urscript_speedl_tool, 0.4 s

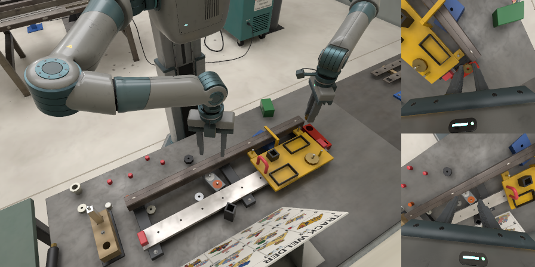R 4 657 492, 0 100 0, 99 0 -14, 57. L 393 718 693, 0 100 1, 4 -1 100, 26. Base. Camera 835, -4 76 65, 100 5 0

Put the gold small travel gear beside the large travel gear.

speedl(in_tool([0.000, -0.001, 0.000, 0.00, 0.00, 0.00]), a=5) # right
rq_move(141) # right
speedl(in_tool([-0.012, -0.215, -0.019, 0.01, 0.01, -0.67]), a=5) # left
rq_move(254) # left
set_base([0.000, 0.000, 0.000])
